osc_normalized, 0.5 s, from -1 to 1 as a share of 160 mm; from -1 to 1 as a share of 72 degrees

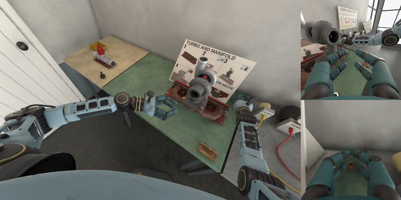R 665 -470 60, 93 -28 -24, -29 -96 -1, 0, tips 19 -6 131, 19 7 131, -19 14 132, -19 -16 131. L 400 -33 210, 15 -98 -14, -99 -15 0, 18, tips 19 18 131, 19 -17 131, -19 -17 131, -19 17 131. Base. Head 11 54. Camera 125 14 633, 57 12 -81, 20 -98 0

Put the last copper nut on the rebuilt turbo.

[-0.013, -0.001, 0.039, 0.000, 0.000, 0.000, 1.00, 0.000, 0.000, 0.000, 0.000, 0.000, 0.000, 0.000, 0.000, 0.000, 0.000, 0.000, 0.000, 0.000, 0.000, 0.000, 0.000, 0.000, 0.000, 0.67, 0.000, 0.000, 0.000, 0.000, 0.000, 0.000, 0.000, 0.000, 0.000, 0.000, 0.000, 0.000, 0.000, 0.000, 0.000, 0.000, 0.000]
